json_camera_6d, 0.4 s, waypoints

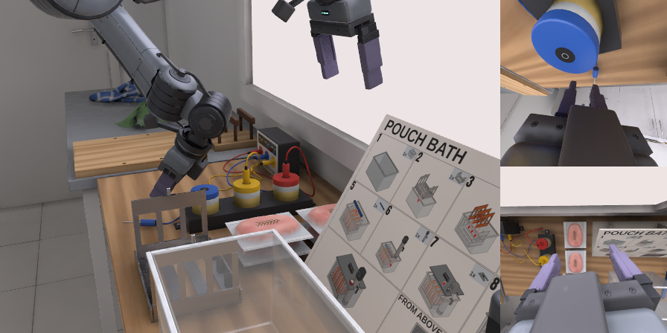R 160 -148 807, 26 85 46, 50 29 -82, 94. L -178 49 1026, -51 69 52, -31 42 -86, 28. Base. Camera 1274, -2 -94 -35
{"right": {"position": [0.160, -0.148, 0.807], "rotation": [0.829, -0.441, 0.345, 0.496, 0.293, -0.818], "gripper": 0.094}, "left": {"position": [-0.178, 0.049, 1.026], "rotation": [0.804, 0.595, 0.004, -0.306, 0.419, -0.855], "gripper": 0.028}, "base": [0.000, 0.000, 0.000]}

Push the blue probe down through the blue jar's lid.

{"right": {"position": [0.160, -0.148, 0.808], "rotation": [0.828, -0.442, 0.344, 0.496, 0.294, -0.817], "gripper": 0.094}, "left": {"position": [-0.195, 0.077, 1.019], "rotation": [0.777, 0.629, 0.030, -0.310, 0.424, -0.851], "gripper": 0.028}, "base": [0.000, 0.000, 0.000]}
